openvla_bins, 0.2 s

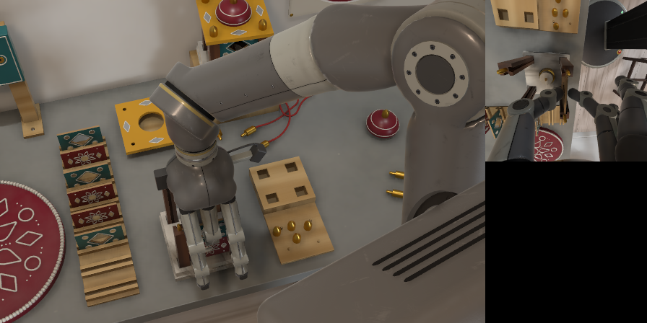R -58 100 1115, 4 65 76, 28 73 -63, 7, tips 0 -17 175, 30 97 176, 0 13 177, -30 97 175. Base. Camera 1931, 1 -57 -82

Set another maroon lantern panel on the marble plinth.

128 128 128 128 128 128 23 128 127 128 128 139 120 128 128 128 128 140 120 128 128 128
